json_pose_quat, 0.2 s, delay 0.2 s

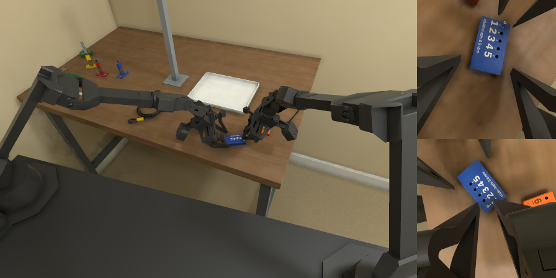R 445 -122 38, 4 46 -89, 100 -8 1, 19. L 432 -53 19, 20 -52 -83, -94 -35 0, 66. Camera -142 -215 669, 63 25 -74, 30 -95 -6
{"right": {"position": [0.445, -0.122, 0.038], "rotation": [0.158, -0.714, -0.659, -0.176], "gripper": 0.019}, "left": {"position": [0.432, -0.053, 0.019], "rotation": [0.166, 0.786, -0.545, 0.241], "gripper": 0.066}}

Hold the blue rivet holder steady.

{"right": {"position": [0.446, -0.121, 0.037]}, "left": {"position": [0.433, -0.053, 0.017], "gripper": 0.038}}
